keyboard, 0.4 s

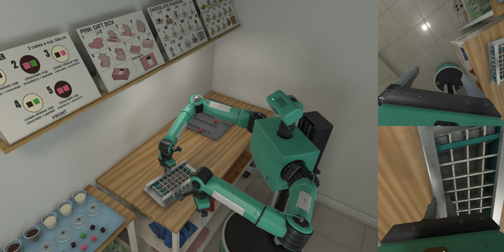R -109 1272 1256, 0 100 0, 70 0 -71, 22. L 67 1010 760, 0 100 0, -25 0 97, 110. Base. Camera 1329, 1 59 81, 100 -2 0

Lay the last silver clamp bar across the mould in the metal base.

R> f1 z11
